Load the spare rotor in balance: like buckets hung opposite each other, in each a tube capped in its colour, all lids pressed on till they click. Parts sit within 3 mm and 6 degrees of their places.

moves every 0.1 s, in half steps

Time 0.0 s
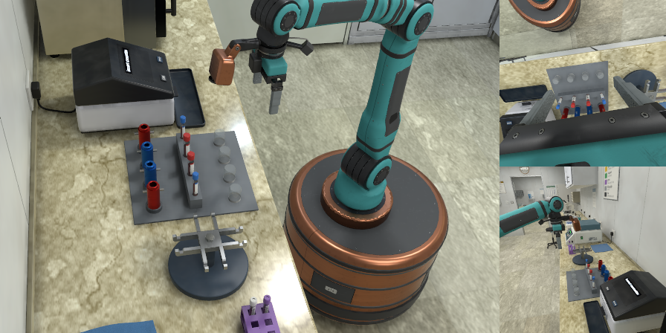C544 R521734557500600500530500405110

R501498503
R490504497499500502500
R473514487498502506460
R444530472497502510460
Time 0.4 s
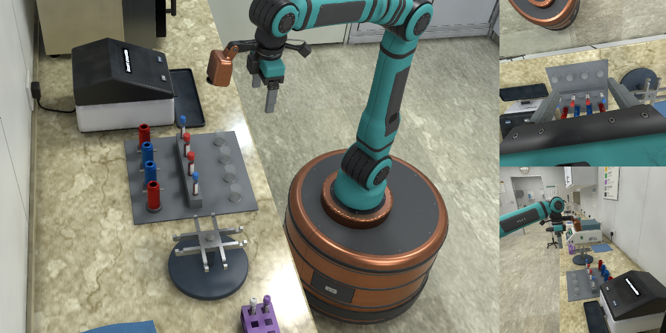C544 R519735555498600500530500405078

R419544459495504515465
R402554452494504519500
R395558448493504521500
R393560446493504523500
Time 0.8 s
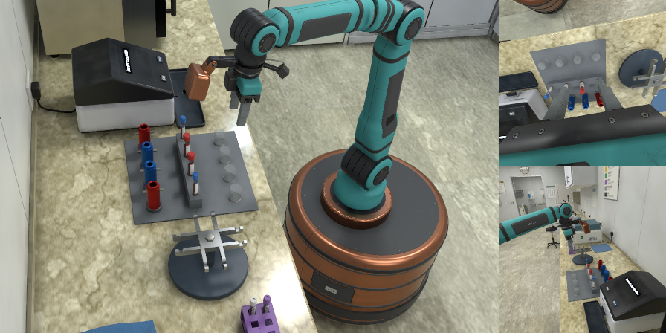C544 R503744547489599497528500404054

R391560445492504525500
R389560445492506527500
R391558447492506527500
R391558448494506527500
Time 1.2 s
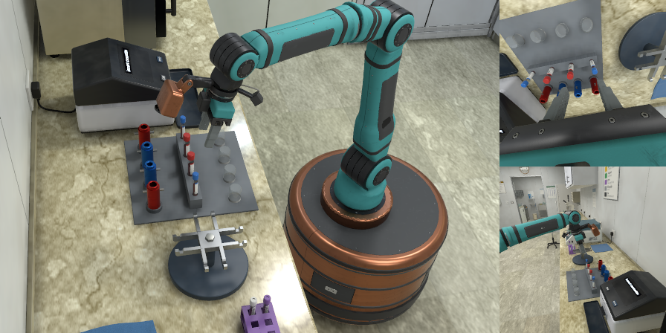C544 R484755538475597494525500403054

R391558446494504525500
R391558446494504525500
R391560445493504525500
R398558449493504523500
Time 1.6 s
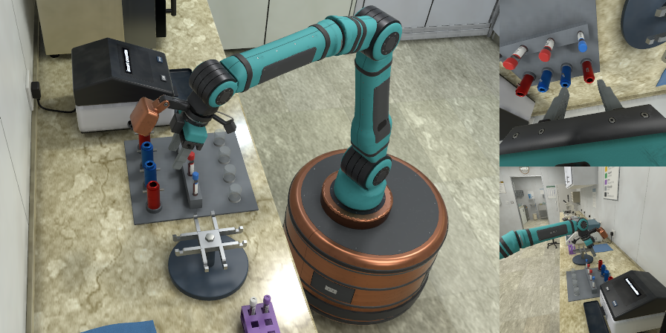C544 R468763530464593492523500403054

R411558457494504519500
R434552468495502515500
R461544482
R483528493498500506500
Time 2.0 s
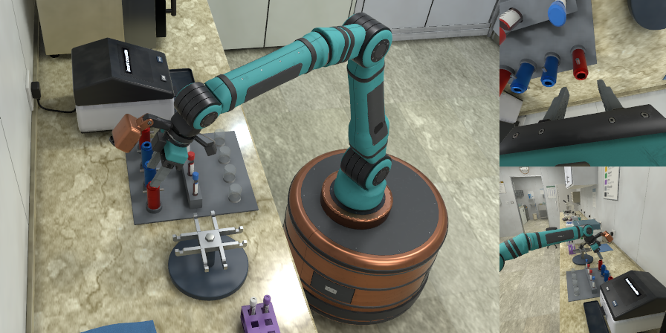C544 R456773523455589490521500402054

R496514499
hold
hold
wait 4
R503494505
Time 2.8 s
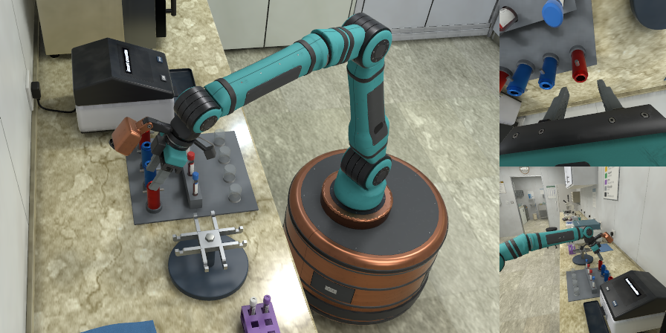C544 R455775523454588490521500402054

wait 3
R501496502
hold
hold
R501512502
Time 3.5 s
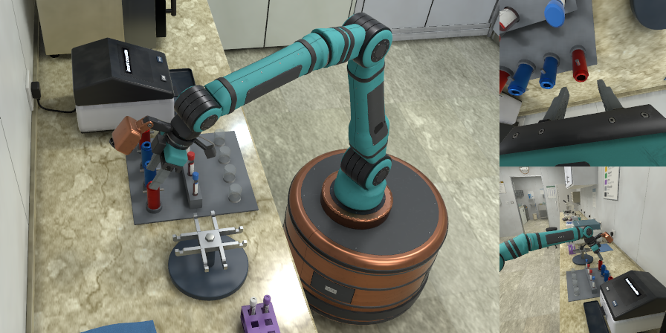C544 R455775523454588490521500402054

R499530502499498502500
R499550502
R501556502
R501546502
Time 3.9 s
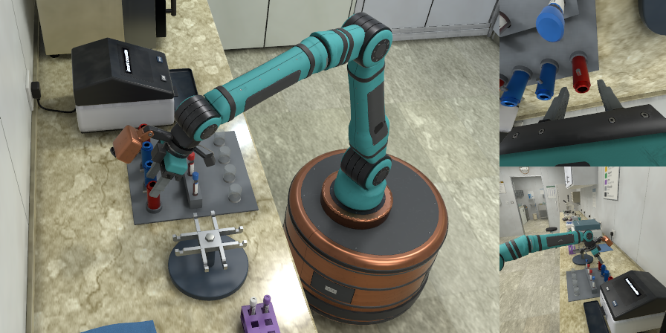C544 R455783523454588490522500402054

R503530503
R501512502
hold
hold
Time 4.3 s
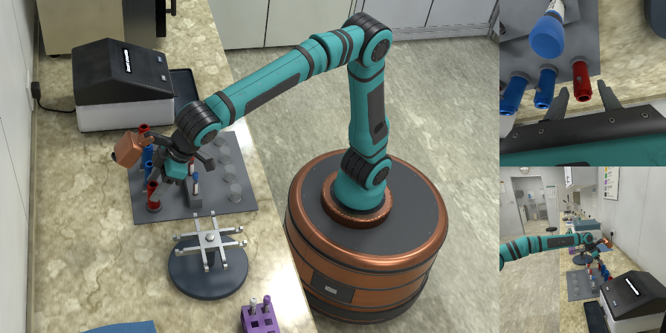C544 R455786523454588490522500402054

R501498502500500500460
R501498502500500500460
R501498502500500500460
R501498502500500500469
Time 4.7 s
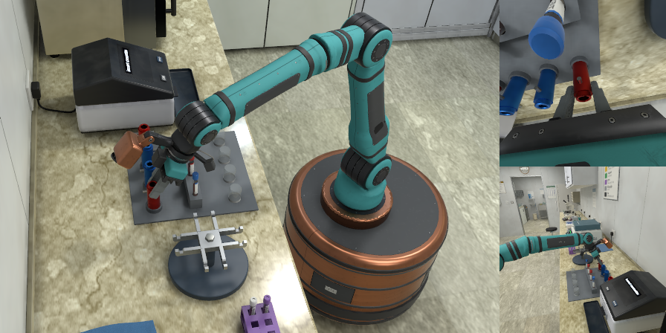C544 R455786523454588490522500402031

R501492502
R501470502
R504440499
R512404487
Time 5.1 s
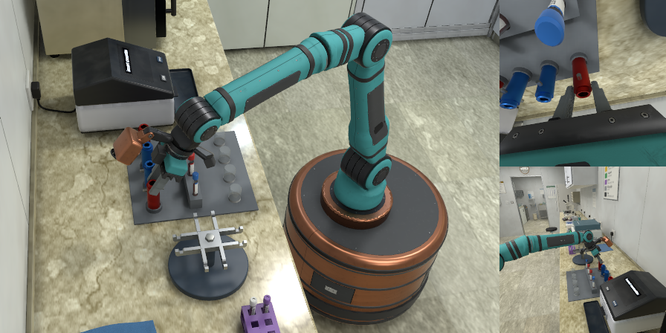C544 R455781523454588490522500402033

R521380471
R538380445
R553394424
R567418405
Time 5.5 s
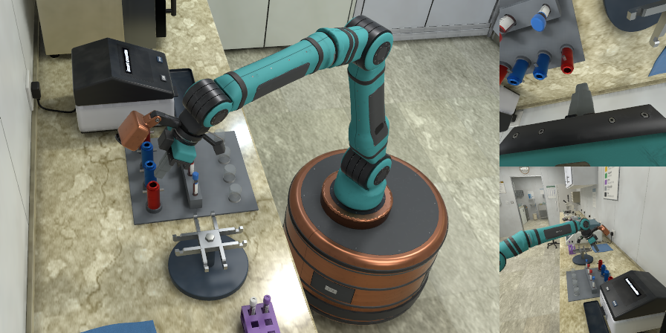C544 R461762513454588490522500402000

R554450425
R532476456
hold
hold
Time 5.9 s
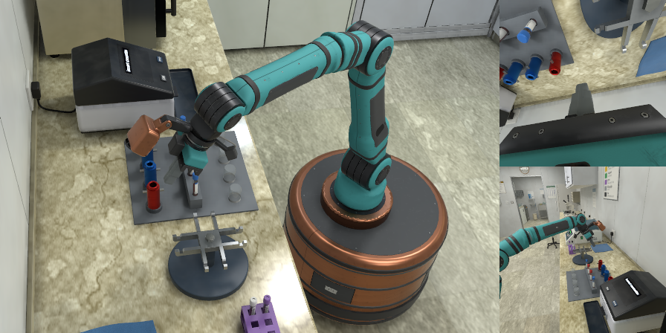C544 R467758506454588490522500402000

R500498506500500500540
R490508518500500500540
R478520537500502500540
R460538561498502499522
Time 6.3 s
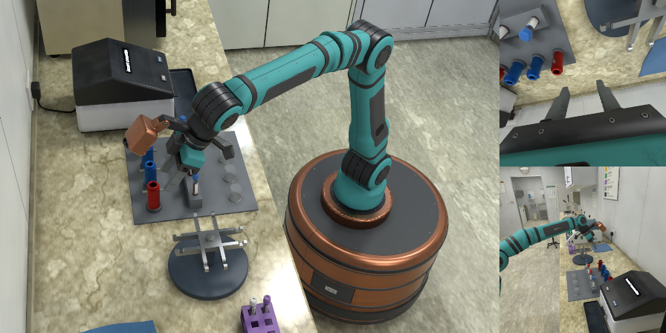C544 R464760509454588490521501402054

R452552577
R449560581500502500500
R456562572500502500500
R471554550
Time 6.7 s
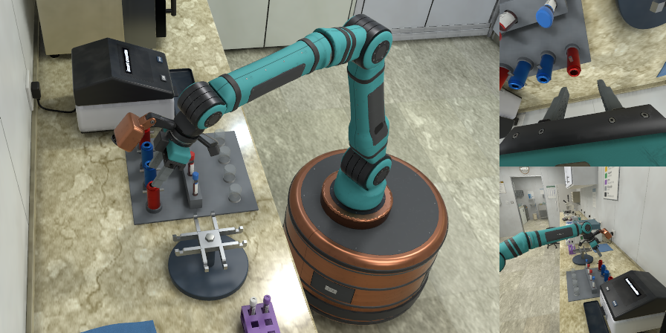C544 R456770521454588490520500402054

R485542529500502500500
hold
R501510504
hold
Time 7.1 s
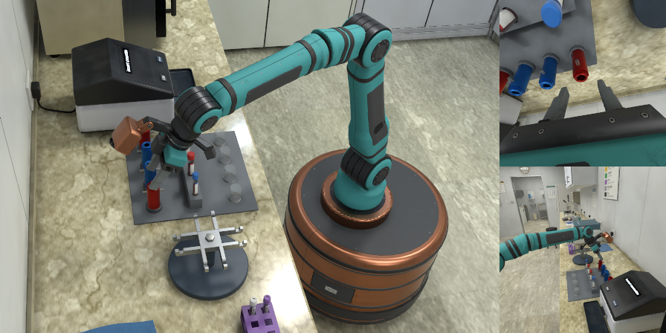C544 R455775523454588491520500402054

hold
hold
R501512502500498500500
R501530502500494500500
R501548502
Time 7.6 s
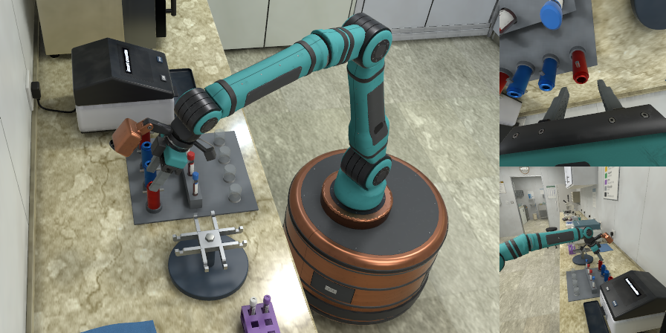C544 R455777523454588491521500402054

R501554502
R501544502
R501530503
hold
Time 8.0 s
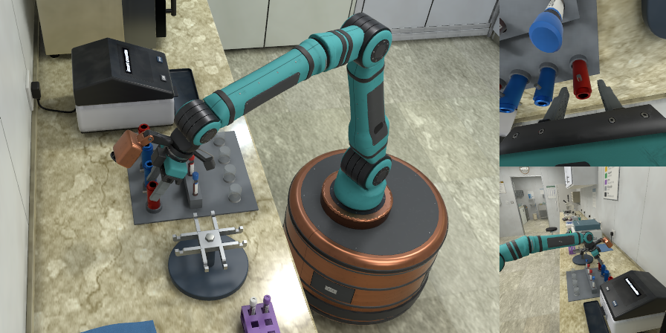C544 R455785523454588490522500402054

hold
hold
R501498503500500500460
R501498503500500500460
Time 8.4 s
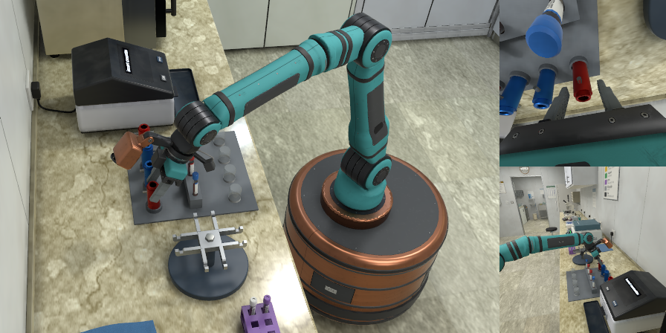C544 R455786523454588490522500403044

R501498503500500500460
R501498503500500500490
R501492503500500500490
R501470503500500500490
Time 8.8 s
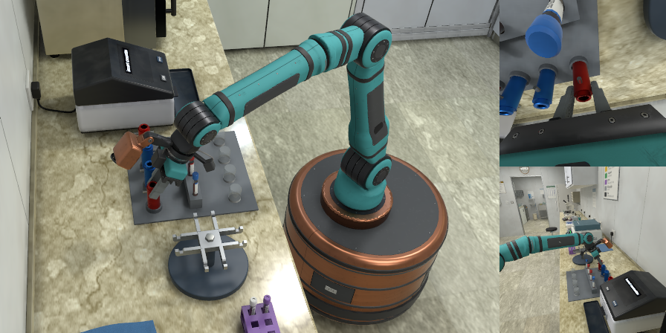C544 R455786523454588490522500403031

R504440499
R512404487
R523380472
R538380445
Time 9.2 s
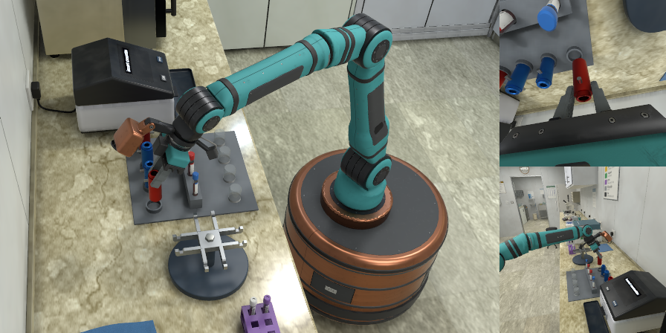C544 R457771520454588490522500403031

R553392424
R565418405
R573438393
R579456386
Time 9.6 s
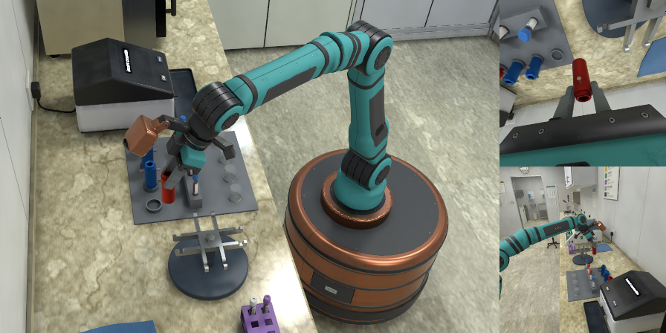C544 R467758504454588490522501402031

R582470383
R583480379
R583486379498502499500
R583488379
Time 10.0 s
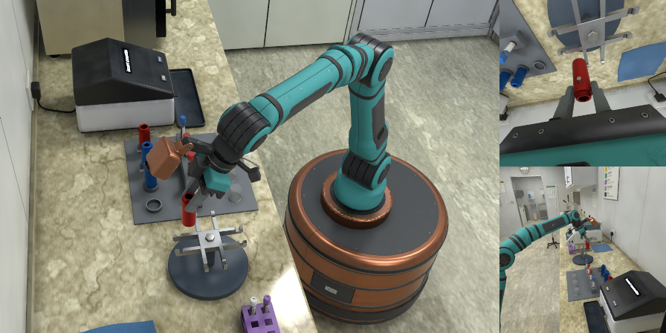C544 R481755484454588490522500402031

R584490381
R576494391
R565504407
R545516438
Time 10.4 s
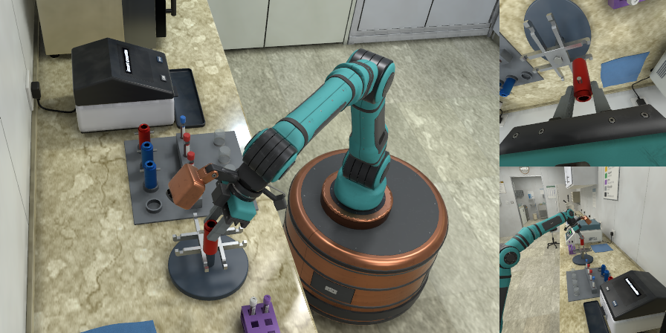C544 R493755466454588490521500402031

R526522468
R511516491
hold
R501502502
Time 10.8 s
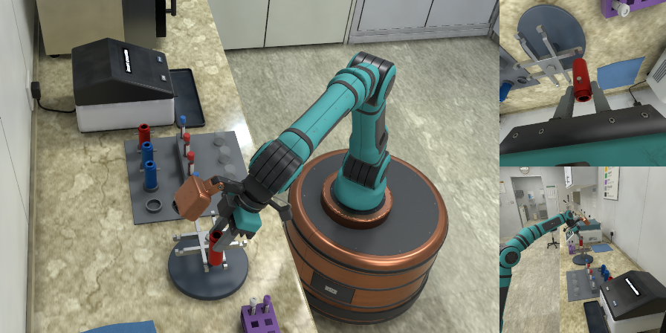C544 R495758463454588490521500402031

hold
hold
hold
R501502502
R501508502
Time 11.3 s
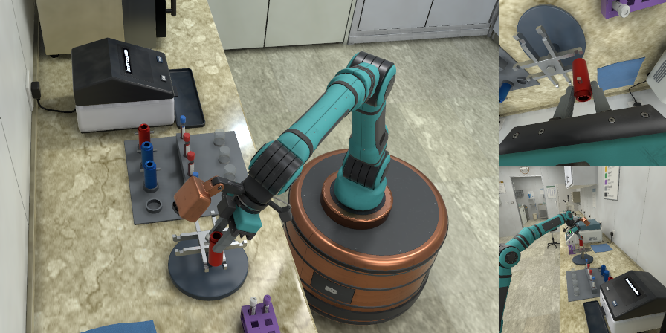C544 R495759463454588490521500402031

R501518502
R501526502
R501542502
R501556502
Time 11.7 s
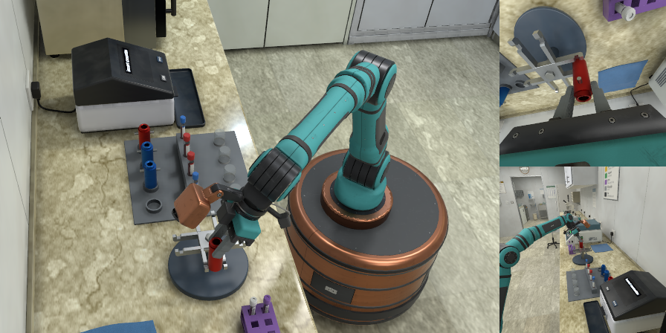C544 R495763463454588490521500402031

R501566502
R501568504
R503556505
R503540505
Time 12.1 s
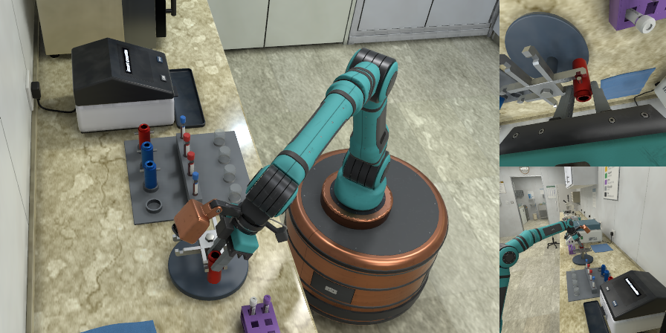C544 R495775463454588490521500402031

R503520503
hold
hold
hold
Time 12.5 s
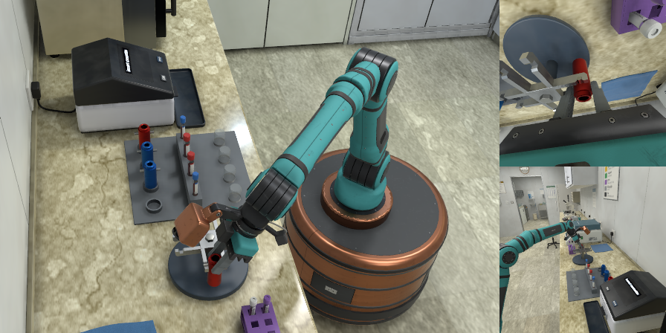C544 R495778463454588490521500402031

R499498502500500500515
hold
hold
R501496502
R503492503
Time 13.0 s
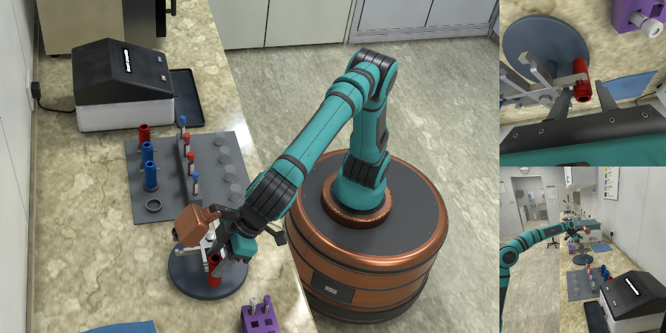C544 R495778463455589490521500402046

R501472502
R501444502
R498408506
R497384511500500500508
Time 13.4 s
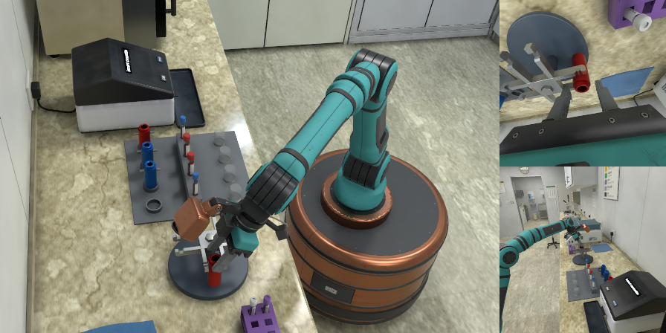C544 R495771463455589490521500402046

R490370526
R481372542
R465392567
R452418590
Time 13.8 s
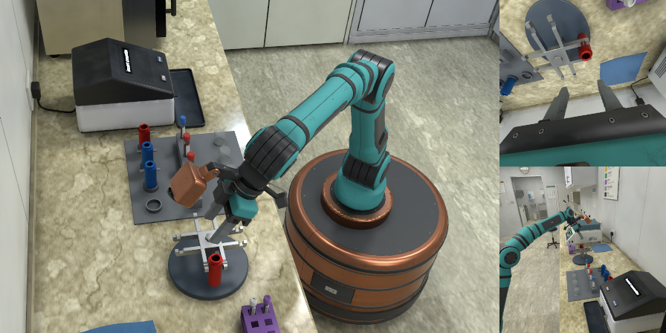C544 R492751468455589490521500402054

R441452608
R437480619500500500500
R435506620
R437524621
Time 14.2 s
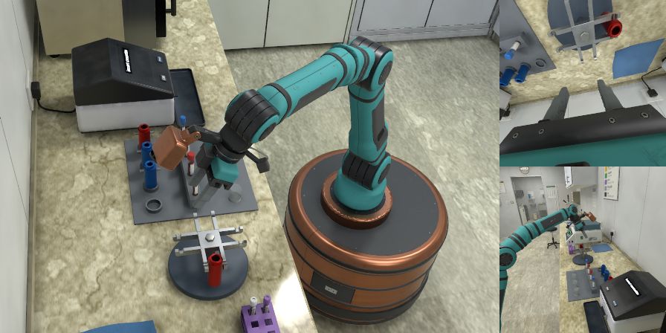C544 R483745484455589490521500402054

R438536617
R438544617500500500500
R438550615
R438552615
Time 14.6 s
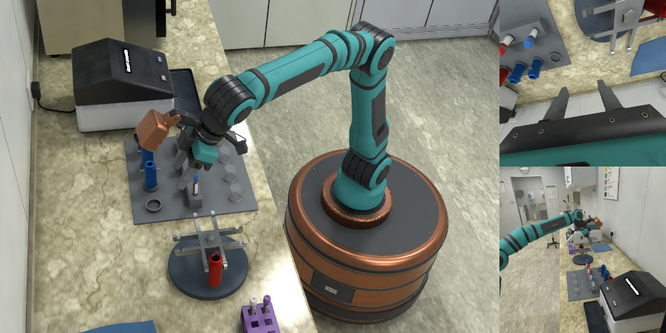C544 R471753505455589490522500402054

R440552616
R440552616
R439552613501500498500
R439552611
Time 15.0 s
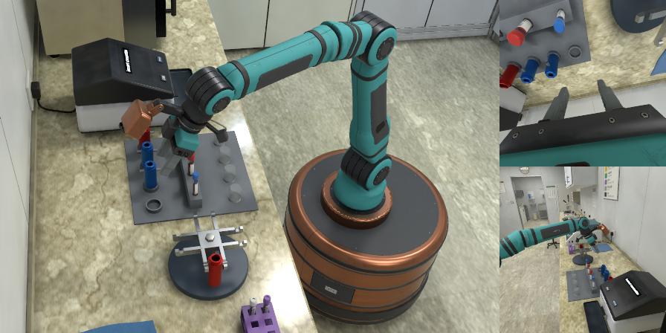C544 R462761522455589490522500402054

R444554602
R454552590
R468546564
R483540537
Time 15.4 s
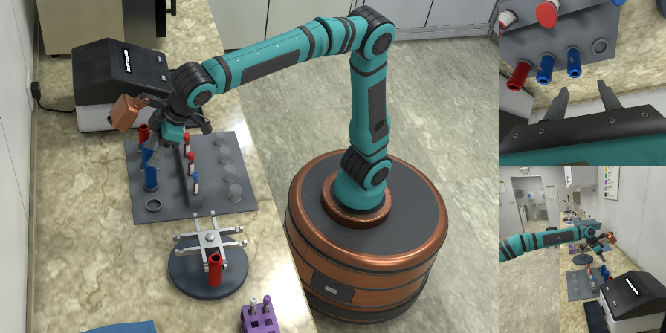C544 R452771539456589490522499402054

R495526517
hold
hold
hold
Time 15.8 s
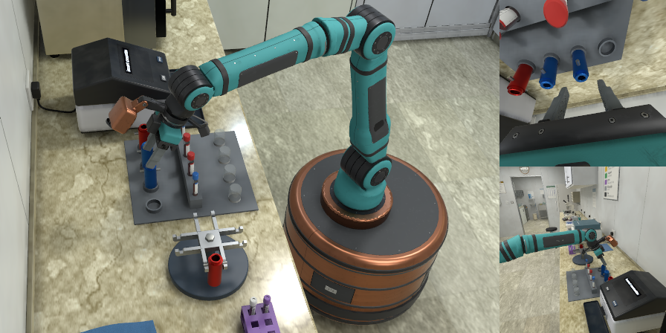C544 R451775541456589490522500402054

hold
R502514501
R502530501
R502550501500498500500
R501554502
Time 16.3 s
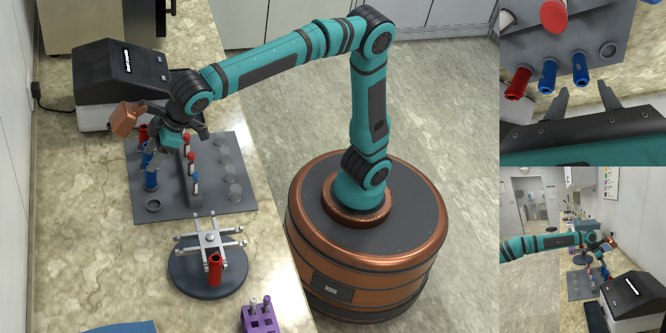C544 R451778541456589490522500402054

R501546502
R501530502
hold
hold
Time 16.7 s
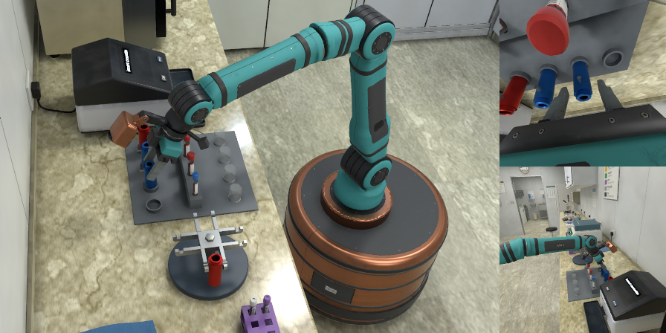C544 R451786541456589490523500403054

hold
R501498503500500500460
R501498503500500500460
R501498503500500500460
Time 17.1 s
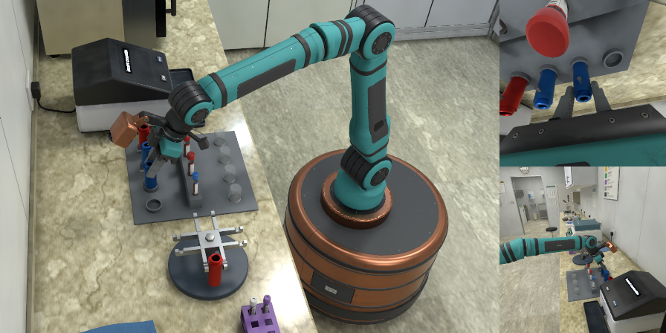C544 R451786541456589490523500403032

R502498501500500500490
R502494501500500500490
R502472501500496500490
R505446497500490500500
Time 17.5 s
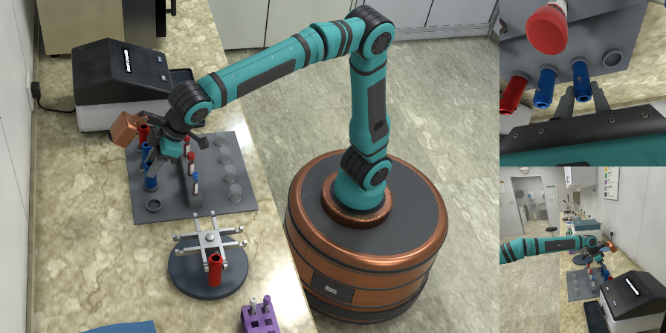C544 R451785540456589490524500403031

R514414488499478502500
R528398473499466502500
R544398456500458500500
R554410445498454499500
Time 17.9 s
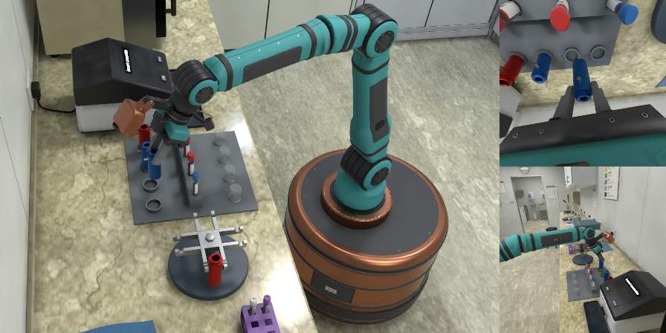C544 R454771537458589483538501408031

R561426437498452499500
R565438434498450499500
R568448433500450500500
R570454431500450500500
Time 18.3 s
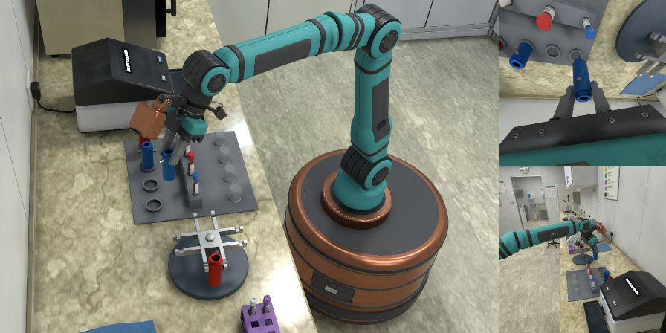C544 R465760526465589472562501422031

R571458432497452500500
R570458434497452500500
R571460435499452498500
R569460434499452498500
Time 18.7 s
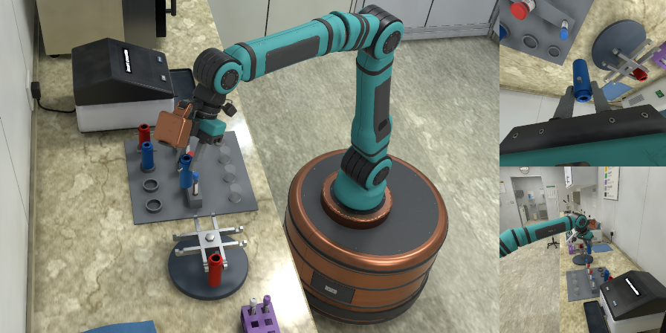C544 R477753513475589463583501445031

R570462434499452498500
R570462435499452498500
R572462434498450501500
R573464432500450500500
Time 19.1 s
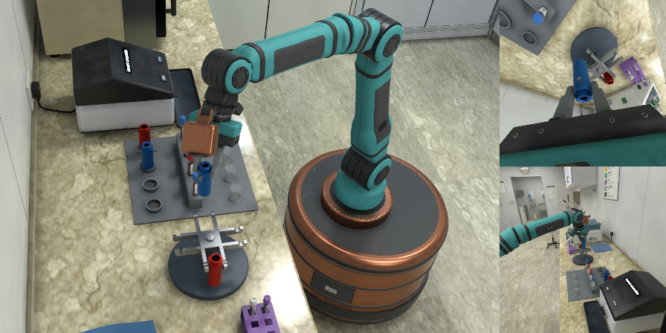C544 R489747502486589457595501470031

R576470431499450498500
R577478428500452498500
R580498428498452498500
R578518428498452500500
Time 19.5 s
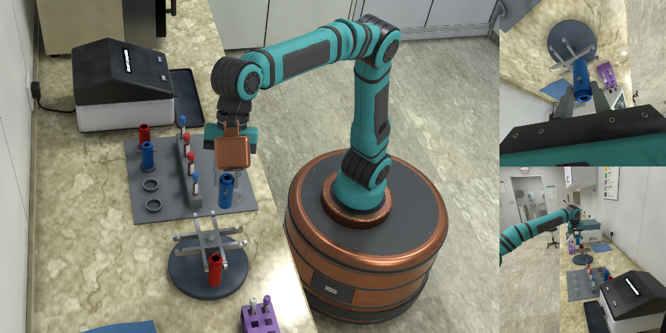C544 R500744491497589455600501494031

R565548443500454498500
R547568460500460498500
R527568480500470498500
R514554493498482500500
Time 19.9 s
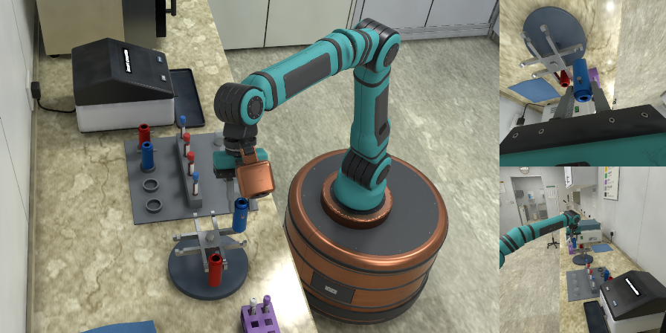C544 R509755482509589456598500519031

R506530500
R503514503
hold
hold
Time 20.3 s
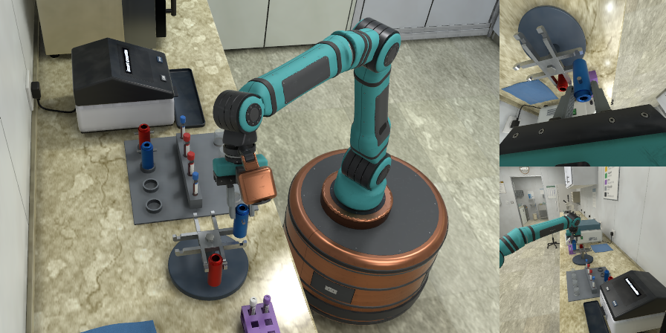C544 R509759482509589456598500521031

hold
R501500502
R501508504
R501518504
R501526504
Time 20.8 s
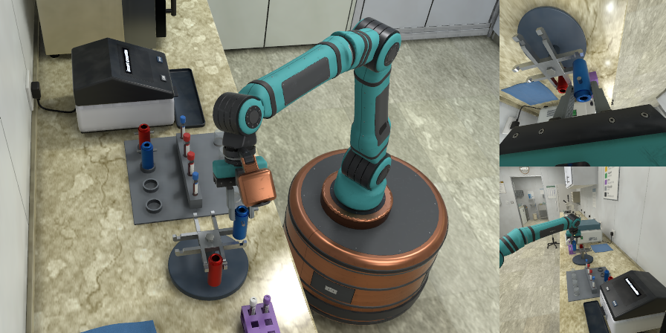C544 R509761482509589456598500521031

R501542502
R501556502
R501568502
R501568502
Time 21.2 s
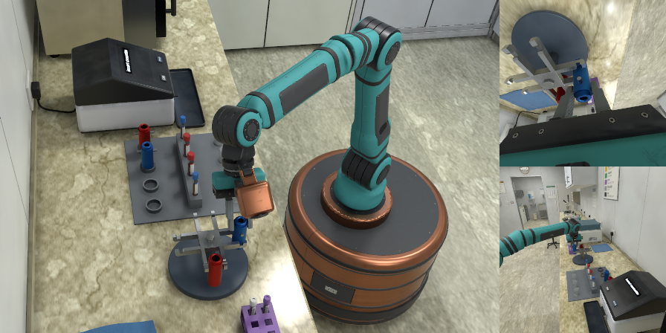C544 R509770482509589456598500521031

R503556503
R501540502
R503520505
R501508504
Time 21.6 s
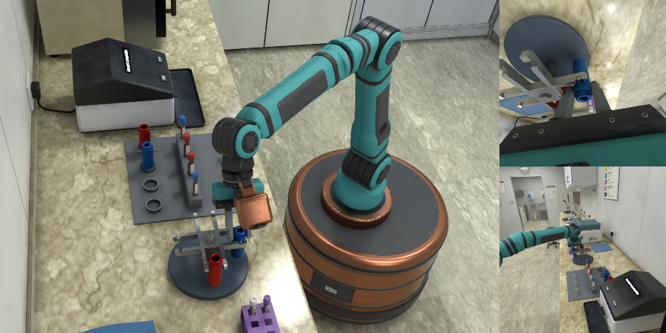C544 R509778482509589456598500521031

hold
hold
hold
R501498502500500500515
hold
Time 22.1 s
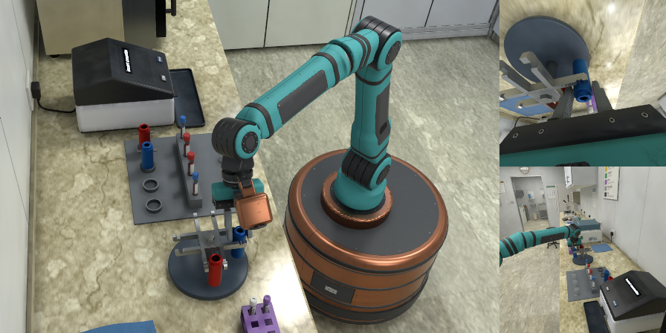C544 R509778482509589456598500521035

hold
hold
R501482502
R501456502
R499420504500506500500
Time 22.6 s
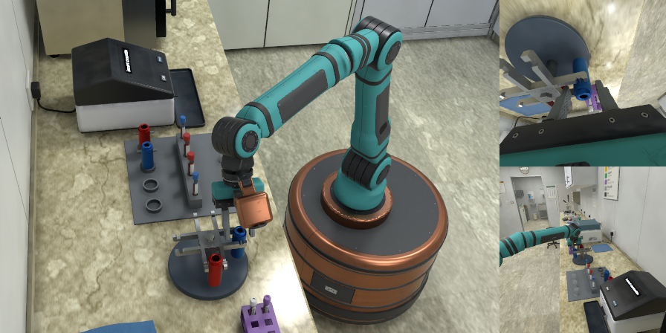C544 R509776482509589456598500521046

R496388507500518500500
R484370518500532500508
R472366534500544500500
R454384554498548500500
